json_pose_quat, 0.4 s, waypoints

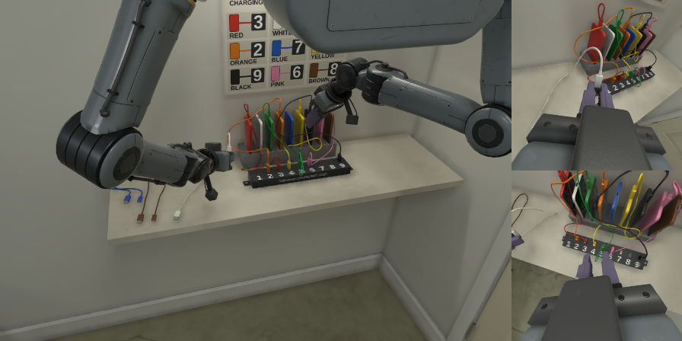R 386 -105 1006, 50 23 -83, 44 -90 1, 21. L 380 152 926, 72 -56 -40, -57 -81 12, 11. Base. Camera -553 337 1514, 80 -23 -56, -27 -96 1
{"right": {"position": [0.386, -0.105, 1.006], "rotation": [0.061, -0.933, -0.216, -0.282], "gripper": 0.021}, "left": {"position": [0.380, 0.152, 0.926], "rotation": [0.210, 0.808, -0.220, 0.505], "gripper": 0.011}, "base": [0.000, 0.000, 0.000]}

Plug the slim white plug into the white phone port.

{"right": {"position": [0.388, 0.056, 1.033], "rotation": [0.097, -0.899, -0.348, -0.248]}, "left": {"position": [0.400, 0.107, 0.959], "rotation": [0.268, 0.660, -0.265, 0.649], "gripper": 0.000}}
